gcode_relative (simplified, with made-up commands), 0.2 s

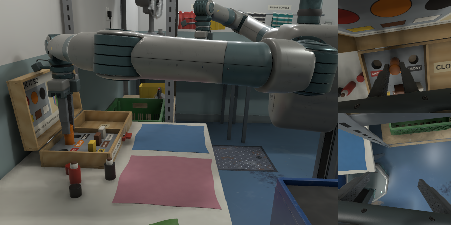R 418 -314 218, 0 0 -100, 0 -100 0, 128. L 750 215 88, 0 0 -100, 24 -97 0, 28. Base. Camera 201 959 426, 26 -92 -31, -96 -28 1

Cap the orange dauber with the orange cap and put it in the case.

T2 G91 G1 X-0.1 Y0.0 Z-5.5 A0.0 B0.0 C0.0 S19.8
